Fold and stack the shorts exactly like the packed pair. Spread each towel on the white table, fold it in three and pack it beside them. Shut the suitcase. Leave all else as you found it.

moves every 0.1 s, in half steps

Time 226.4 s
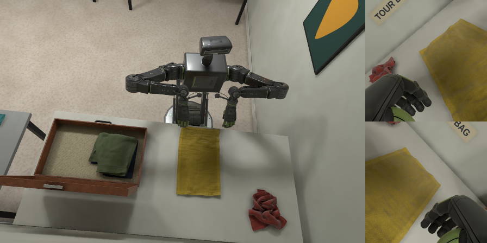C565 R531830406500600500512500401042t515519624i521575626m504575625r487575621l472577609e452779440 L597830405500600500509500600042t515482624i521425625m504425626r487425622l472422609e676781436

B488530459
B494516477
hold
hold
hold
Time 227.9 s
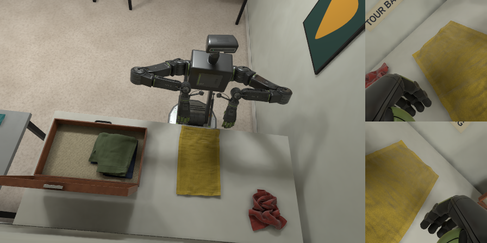C565 R532835411500600500503500400037t515522624i521572625m504574625r487574621l472576609e456782451 L597835405500600500517500598037t515479624i521426625m504426625r487426622l472424609e678783429

R506556501t500499500i500501500m500499500 L500554502t500492499i500505500m500503500
R506558501500498500500 L498560502500502500500t500503500i500499500m499500500
R508562503 L498562502i500499500
R509564505e511528474 L498564502m500499500e494532487
R508562503e511528476 L500564502e494532487
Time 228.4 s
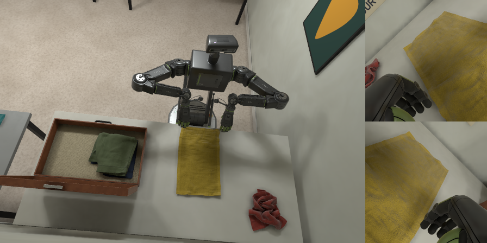C565 R534852411500600501504501400037t515521624i521573625m504573625r487574621l472575609e458790445 L597852405500600501518499598036t515479624i521427625m504427625r487426622l472424609e677792425

R508560503498500500500e511532478 L500560500498502500500e494534487
R508556503 L498556500
R506550503 L498550502
R504542501500498500500 L500542502
R502524502 L500524502
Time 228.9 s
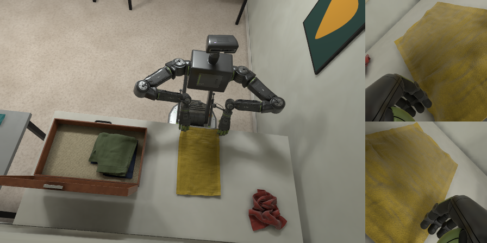C565 R536867411500600500505500400037t515521624i521573625m504573625r487574621l472575609e460798440 L596867405500600500519500598037t515479624i521427625m504427625r487426622l472424609e676801423

hold
hold
hold
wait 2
R500498500 L500496500
hold
